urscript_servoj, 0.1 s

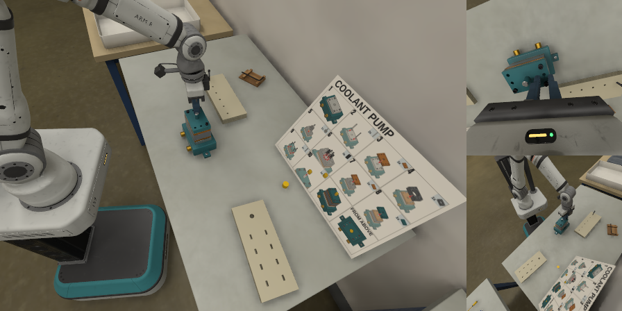R joints -27 19 112 0 49 18, 482 212 124, 1 0 -100, -15 99 0, 16. Torso joints 485. Base. Camera 526 -362 693, 9 56 -83, 100 -8 5
servoj([-0.4657, 0.3318, 1.9510, -0.0043, 0.8507, 0.3188])
rq_move(219)
set_torso([0.485])
set_base([0.000, 0.000, 0.0000])

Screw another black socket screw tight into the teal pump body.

servoj([-0.4462, 0.3624, 1.9040, 0.0005, 0.8680, 0.2950])
rq_move(222)
set_base([0.000, 0.000, -0.0002])
